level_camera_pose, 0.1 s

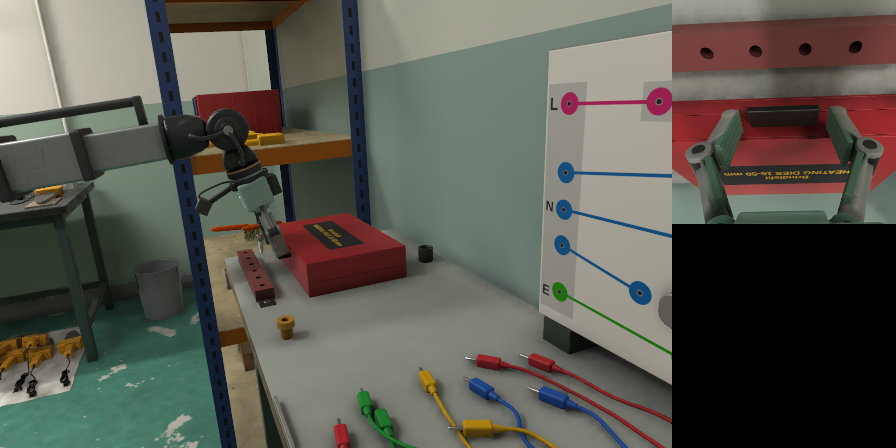R -133 254 823, 25 96 8, -32 0 95, 76. Camera 310, -2 26 97, 100 8 0
R467563456525596508468500595076

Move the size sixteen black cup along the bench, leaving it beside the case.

R463555454523597508468500595076
